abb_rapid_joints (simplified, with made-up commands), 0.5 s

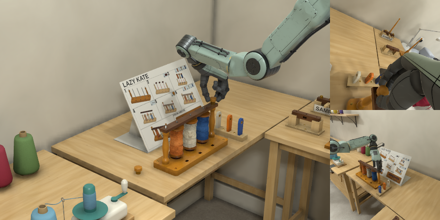R joints -8 32 63 -35 -108 109, 644 -41 197, 1 0 -100, -30 -95 0, 21, tips 19 35 149, 31 75 150, 8 75 150, -14 52 68. Torso joints 832. Base. Camera -879 1332 1013, 74 -55 -39, -59 -80 1
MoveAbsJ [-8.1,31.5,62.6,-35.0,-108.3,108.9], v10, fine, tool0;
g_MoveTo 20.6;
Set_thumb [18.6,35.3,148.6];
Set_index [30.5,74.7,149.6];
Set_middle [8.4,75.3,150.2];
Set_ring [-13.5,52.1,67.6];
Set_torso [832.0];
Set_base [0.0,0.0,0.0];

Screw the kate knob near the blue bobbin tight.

MoveAbsJ [-8.6,25.2,73.0,-37.4,-101.9,92.5], v100, fine, tool0;
g_MoveTo 23.6;
Set_thumb [17.5,33.6,148.8];
Set_index [30.5,75.8,149.5];
Set_middle [8.4,76.3,150.1];
Set_base [-0.2,0.0,0.0];
